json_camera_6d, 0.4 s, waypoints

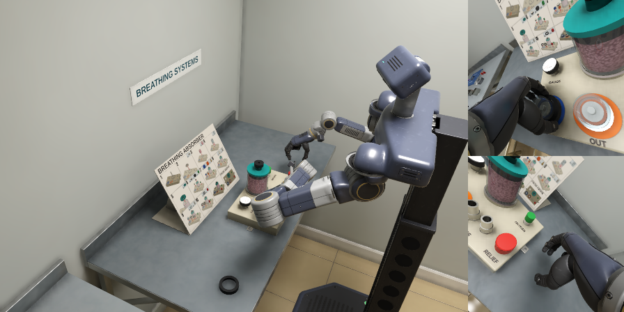R 297 7 1795, -3 83 55, -98 -14 15, 50, tips 15 14 124, 24 79 125, 7 80 125, -9 40 66, -21 39 59. L 145 222 1537, -3 83 56, 100 -1 7, 60, tips 14 -8 125, 21 -81 126, 4 -84 125, -13 -78 121, -28 -78 109. Base. Camera 1928, 3 -83 -56
{"right": {"position": [0.297, 0.007, 1.795], "rotation": [-0.203, 0.534, -0.821, -0.979, -0.140, 0.151], "gripper": 0.050, "thumb": [0.015, 0.014, 0.124], "index": [0.024, 0.079, 0.125], "middle": [0.007, 0.080, 0.125], "ring": [-0.009, 0.040, 0.066], "little": [-0.021, 0.039, 0.059]}, "left": {"position": [0.145, 0.222, 1.537], "rotation": [-0.066, -0.557, 0.828, 0.997, -0.014, 0.070], "gripper": 0.060, "thumb": [0.014, -0.008, 0.125], "index": [0.021, -0.081, 0.126], "middle": [0.004, -0.084, 0.125], "ring": [-0.013, -0.078, 0.121], "little": [-0.028, -0.078, 0.109]}, "base": [0.000, 0.000, 0.000]}

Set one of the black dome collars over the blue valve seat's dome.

{"right": {"position": [0.297, 0.007, 1.795], "rotation": [-0.203, 0.535, -0.820, -0.979, -0.139, 0.152], "gripper": 0.050, "thumb": [0.015, 0.014, 0.124], "index": [0.024, 0.079, 0.125], "middle": [0.007, 0.079, 0.125], "ring": [-0.010, 0.040, 0.065], "little": [-0.021, 0.039, 0.058]}, "left": {"position": [0.146, 0.223, 1.539], "rotation": [0.147, -0.548, 0.823, 0.989, 0.105, -0.107], "gripper": 0.045, "thumb": [0.015, -0.030, 0.123], "index": [0.020, -0.069, 0.124], "middle": [0.004, -0.076, 0.124], "ring": [-0.012, -0.076, 0.121], "little": [-0.028, -0.078, 0.109]}, "base": [0.000, 0.000, 0.000]}
